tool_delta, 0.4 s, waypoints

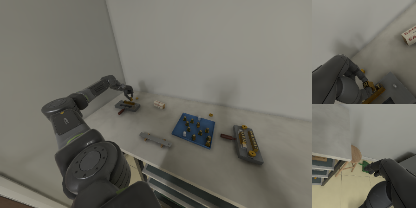R 458 262 -246, 0 100 0, 82 0 57, 96, tips 15 -12 123, 21 106 124, 4 106 125, -13 107 122, -28 104 102. L -229 414 707, 6 99 10, -53 11 -84, 2, tips 15 -34 124, 16 -58 125, 7 -45 63, -10 -43 56, -22 -41 51. Base. Head 56 32. Camera 504, -4 57 82, 100 6 0

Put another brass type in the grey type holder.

R499501500500500500500 L417515504503497483498t502488496i502512496m500501500r500501500l501500501 B500500500
